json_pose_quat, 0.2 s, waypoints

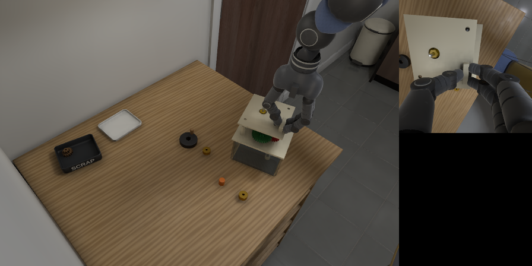R 551 -156 190, 0 0 -100, -97 -23 0, 6, tips 0 -15 176, 15 14 178, -15 14 178. Base. Camera 386 428 754, 41 -53 -74, -77 -63 3
{"arm": {"position": [0.551, -0.156, 0.190], "rotation": [0.002, -0.786, 0.619, -0.001], "gripper": 0.006, "thumb": [0.000, -0.015, 0.176], "index": [0.015, 0.014, 0.178], "middle": [-0.015, 0.014, 0.178]}, "base": [0.000, 0.000, 0.000]}

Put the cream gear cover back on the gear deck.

{"arm": {"position": [0.552, -0.156, 0.186], "rotation": [0.003, -0.786, 0.619, -0.001], "gripper": 0.000, "thumb": [0.000, 0.007, 0.166], "index": [0.015, -0.002, 0.171], "middle": [-0.015, -0.002, 0.170]}}
